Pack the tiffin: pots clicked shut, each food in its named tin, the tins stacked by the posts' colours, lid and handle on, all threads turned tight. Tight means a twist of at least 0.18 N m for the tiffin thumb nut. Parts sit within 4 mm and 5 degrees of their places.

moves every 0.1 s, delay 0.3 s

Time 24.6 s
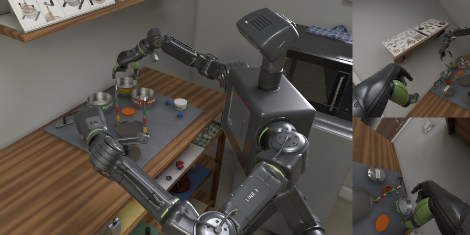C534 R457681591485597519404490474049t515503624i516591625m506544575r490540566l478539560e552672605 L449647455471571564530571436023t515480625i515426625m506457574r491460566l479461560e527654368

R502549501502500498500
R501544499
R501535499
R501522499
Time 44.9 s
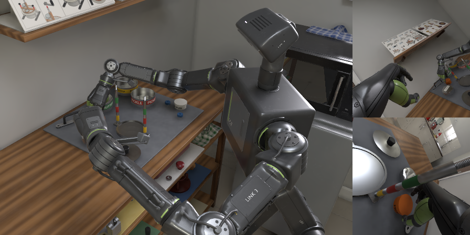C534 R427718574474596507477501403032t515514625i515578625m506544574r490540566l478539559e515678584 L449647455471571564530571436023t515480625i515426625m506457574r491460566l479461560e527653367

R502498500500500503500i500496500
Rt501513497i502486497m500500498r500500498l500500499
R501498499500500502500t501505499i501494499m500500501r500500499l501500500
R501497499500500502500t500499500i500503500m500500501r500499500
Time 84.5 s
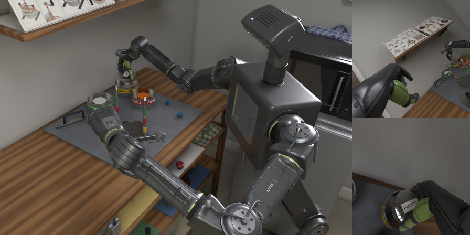C534 R449706651499600500439499579091t515491624i521597625m504597625r487591622l472592608e528684596 L457647455466571562534571438023t515480625i515426625m506457574r491460566l479461560e542654373

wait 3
R502502499
R502508500
R502512500
R502512499
R502510499
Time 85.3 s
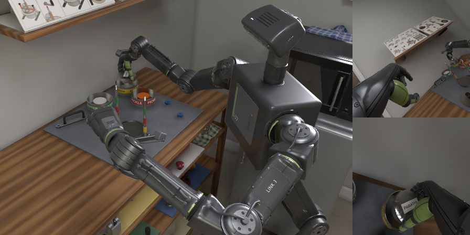C534 R450708652499600500439499579091t515491624i521597625m504597625r487591622l472592608e528684596 L457647455466571562534571438023t515480625i515426625m506457574r491460566l479461560e542654373

R501508499t500509502i499494500m501497500
Rt500503501i500498500m500499500
R501499499t500499500i500501500m500501500r500501500l500501500
Rt500497499i500503500m500503500r500504500l500503499
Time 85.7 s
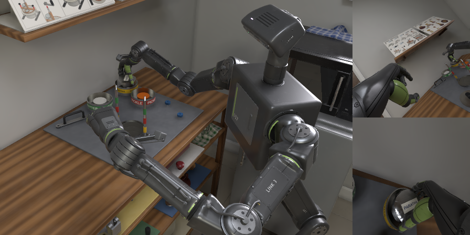C534 R450714652499600500439500579091t515490624i521597625m504597625r487591622l472592608e529686595 L457647455466571562534571438023t515480625i515426625m506457574r491460566l479461560e542654373

Rt500494498i500509499m500509500r500509500l500507497
Rt500497499i500509499m500509500r500513500l500513494
Ri500505500
Ri500501500r500507500
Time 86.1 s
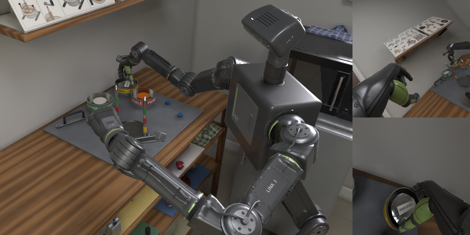C534 R450713652499600500439499579096t515488623i521601625m504601625r487595622l472595607e529686595 L457647455466571562534571438023t515480625i515426625m506457574r491460566l479461560e542654373

Rr500504500
hold
hold
R502493499
R502486499
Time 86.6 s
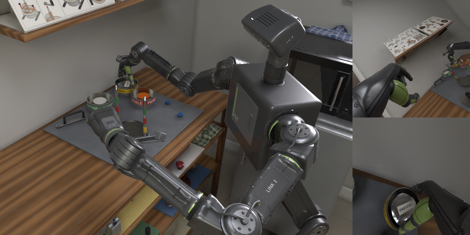C534 R450713652499600500439499579096t515487623i521606624m504607625r487607622l472603603e529686595 L457647455466571562534571438023t515480625i515426625m506457574r491460566l479461560e542654373

R501478500
R502477498500499500500t500496498i500507496m500506496r500506496l500504497
R508488492500492500500t500488493i500513491m500513491r500515490l499514489
R514501486500486500500t502483490i500516489r501513491
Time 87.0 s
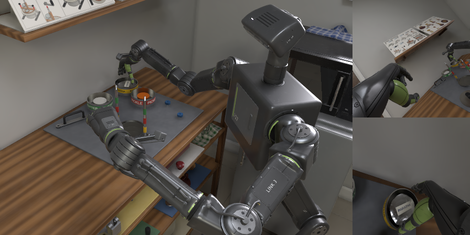C534 R450708652499600500439499579096t515487623i521606624m504607625r487608622l472604603e528685596 L457647455466571562534571438023t515480625i515426625m506457574r491460566l479461560e542654373

R516509484500483500500t501487492m500512492l499511491
R515510486500482500500t499493495r500505496
R508505491500482500500t499498498l499504496
R500501496500482499500
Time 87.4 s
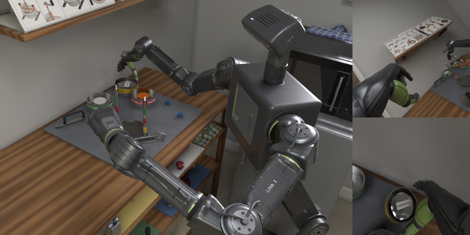C534 R454708647499600500426499567096t516472614i521621614m504620616r488621613l472615595e534689596 L457647455466571562534571438023t515480625i515426625m506457574r491460566l479461560e542654373

R493495503500482499500
R489492507500482500500l499504496
R489491510500482500500
R491493509500483500500
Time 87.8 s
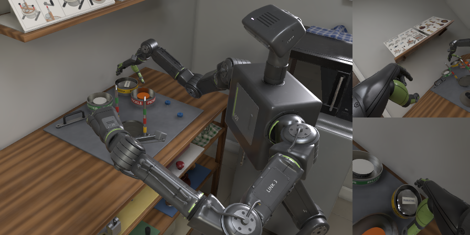C534 R454709645500600500410500544096t515470612i521623613m504624614r487624610l472616593e536688598 L457647455466571562534571438023t515480625i515426625m506457574r491460566l479461560e542654373

R495494505500490501500
R499497501
hold
R502498499500500500500
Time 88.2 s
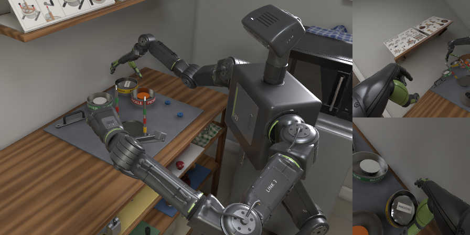C534 R450707649500600500403500523096t515470612i521623613m504624614r487625610l471618591e531679602 L457647455466571562534571438023t515480625i515426625m506457574r491460566l479461560e542654373

hold
R501500499
R501511500
R501523500
R501526500
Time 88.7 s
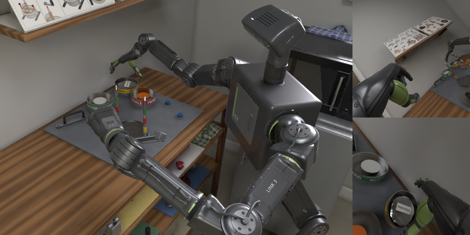C534 R450707649500600500403500523096t515470612i521623613m504624614r487625610l471618591e531679602 L457647455466571562534571438023t515480625i515426625m506457574r491460566l479461560e542654373

R501521499
R501513499
R501507499
R501503499
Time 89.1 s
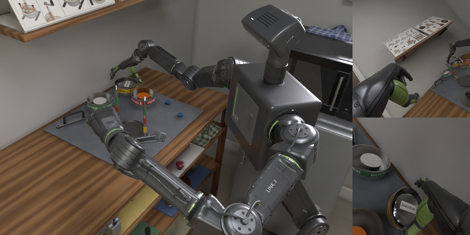C534 R450717649500600500403500523096t515470612i521623613m504624614r487625610l471619591e532682600 L457647455466571562534571438023t515480625i515426625m506457574r491460566l479461560e542654373

R502500499
hold
hold
Rt500504503i500494505m500494505r500494505l501494505
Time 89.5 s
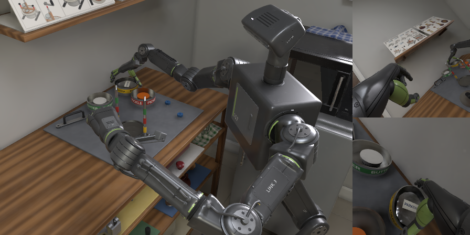C534 R450719649500600500403500523096t515470612i521623613m504624614r487625610l471619591e532682600 L457647455466571562534571438023t515480625i515426625m506457574r491460566l479461560e542654373

Rt500510507i500488509m500488509r500488509l501488510
Rt500511507i500487508m500488508r500488508l500488509
Rt500509505i500485508m500487507r500487507l500488508
Rt500504502i500498501m500491503r500487504l500489506
Rt500500499i500495501m500500499r500495503l500500501
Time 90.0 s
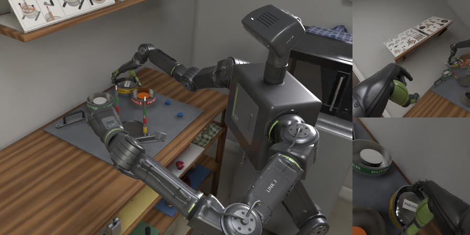C534 R450719649500600500403500523096t515478618i521615620m504614621r487615618l472608600e532683600 L457647455466571562534571438023t515480625i515426625m506457574r491460566l479461560e542654373

Rt499504500i500492502m500500498r500501500
Rt499510503i500490503m500500499
Ri499492502m500497500r500498501
Rt499514505i499487505m500492504r500498501l500498502
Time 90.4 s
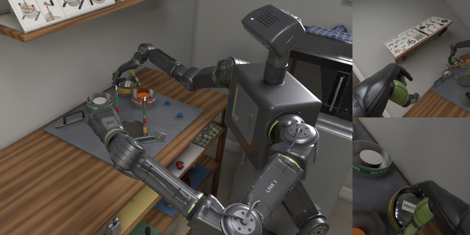C534 R449719649499600500403499523096t516478617i521612622m504611622r487607621l472602603e532682600 L457647455466571562534571438023t515480625i515426625m506457574r491460566l479461560e542654373

Ri499486505m500492503
Rt499513503r500497501 L501499500
hold
hold
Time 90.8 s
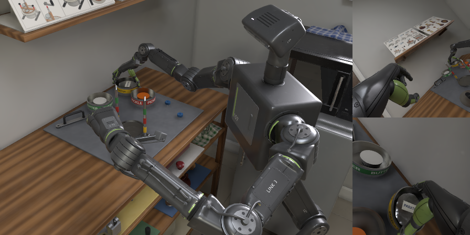C534 R450718649499600500403499523096t516480619i522611622m504610623r487608621l472602603e532682600 L458647455466571562534571438023t515480625i515426625m506457574r491460566l479461560e542654373

R501499499
R501495499
R501488499t497511503r501496501
R501481500
R502476499
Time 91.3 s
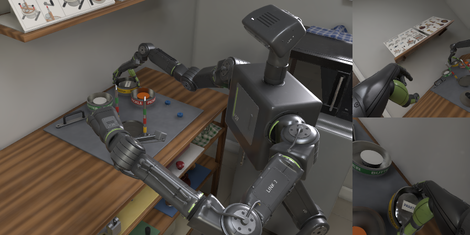C534 R450718649500600500403500523096t517482620i522611622m504611623r487608622l472601604e532682600 L457647456466571562534571438023t515480625i515426625m506457574r491460566l479461560e541654373

R502477499t496511502i498490503r502495501
R502483499
hold
hold
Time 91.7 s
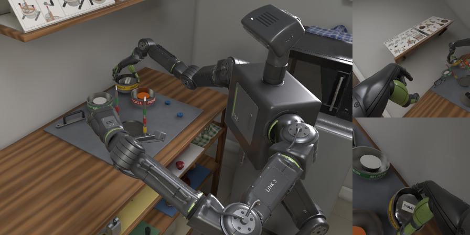C534 R450711649500600500403500523096t516482620i522609623m504611623r487608621l472601604e531680601 L457647455466571562534571438023t515480625i515426625m506457574r491460566l479461560e542654373

Rm501491502
hold
hold
Re503496504
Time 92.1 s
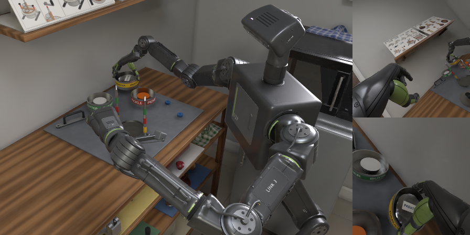C534 R450709649500600500403500523096t516482620i521610623m504611623r487608621l472601604e531679602 L457647455466571562534571438023t515480625i515426625m506457574r491460566l479461560e542654373

R501497499e509492509
Re511489511
Rt496509502i498490504m501491502r502493502e511487512
hold
hold
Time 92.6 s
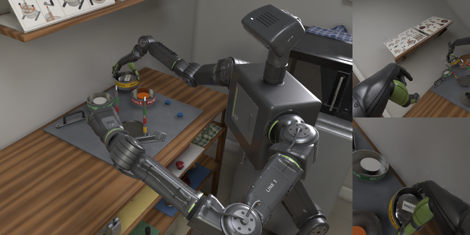C534 R450709649500600500403500523096t516483620i521610623m504611624r487608621l472601604e535677605 L457647455466571562534571438023t515480625i515426625m506457574r491460566l479461560e542654373

Rt496510502i498492503
hold
hold
R502485499501499500500
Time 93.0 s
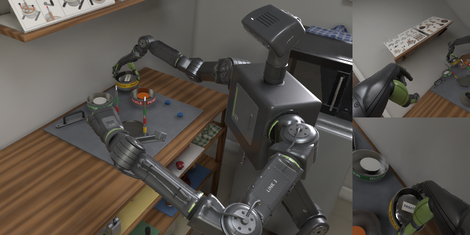C534 R450709650500600500403500523096t515482620i521608623m504610624r487608622l472601604e536675607 L457647455466571562534571438023t515480625i515426625m506457574r491460566l479461560e542654373

R504473496501498500500
R510467486500493501500
R518472473500488501500
R523480464500485501500t497510502i498493502m501492501r502492502
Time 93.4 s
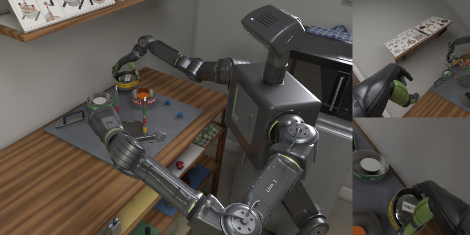C534 R450704649500600500402500522096t515482620i521609623m504611624r487608622l472601604e537673608 L457647456466571562534571438023t515480625i515426625m506457574r491460566l479461560e542654373

R526489459500483500500
R526494457500483500500
R525497455500484500500e519519494
R524499454499485500500e518518493
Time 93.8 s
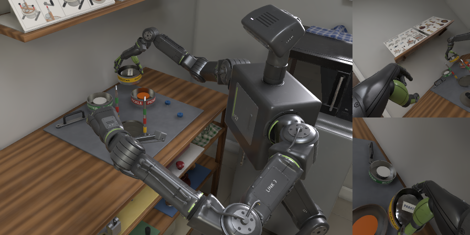C534 R457696637499600500400499504096t515482620i521609623m504611624r487608622l472601604e545679608 L458647455466571562534571438023t515480625i515426625m506457574r491460566l479461560e542654373

R523499454499485500500
R520499453499485500500
R518500452499485500500
R516500451499486500500
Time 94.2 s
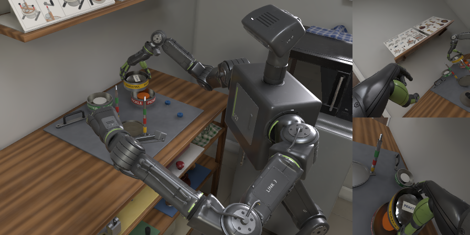C534 R467696618498600500402498481096t515482620i521609623m504611624r487608622l472601604e553687604 L457647455466571562534571438023t515480625i515426625m506457574r491460566l479461560e542654373

R514500451499486500500
R510500450499486501500
R505502451499487501500
R500510458499489500500
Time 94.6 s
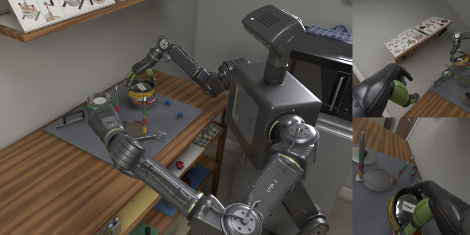C534 R474696598498600499408497460096t515482620i521609623m504611624r487608622l472601604e556693601 L457647455466571562534571438023t515480625i515426625m506457574r491460566l479461560e541654373

R496518467499491500500
R496521481499494500500
R499520492500496500500
R501511498
